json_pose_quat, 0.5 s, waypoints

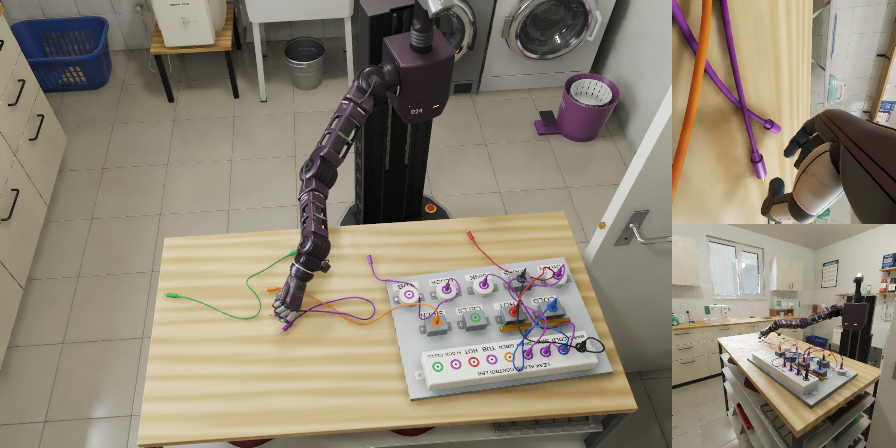R 571 -606 26, -15 -69 -71, 98 -21 0, 14, tips 14 20 91, 14 57 92, 5 36 63, -8 34 56, -17 33 50. Base. Camera 1383 -679 1427, -58 17 -79, 32 95 -3
{"arm": {"position": [0.571, -0.606, 0.026], "rotation": [0.240, 0.718, 0.581, -0.298], "gripper": 0.014, "thumb": [0.014, 0.020, 0.091], "index": [0.014, 0.057, 0.092], "middle": [0.005, 0.036, 0.063], "ring": [-0.008, 0.034, 0.056], "little": [-0.017, 0.033, 0.050]}, "base": [0.000, 0.000, 0.000]}

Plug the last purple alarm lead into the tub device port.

{"arm": {"position": [0.568, -0.603, 0.008], "rotation": [0.247, 0.708, 0.593, -0.294], "gripper": 0.007, "thumb": [0.014, 0.025, 0.089], "index": [0.015, 0.052, 0.090], "middle": [0.005, 0.036, 0.062], "little": [-0.018, 0.033, 0.049]}}
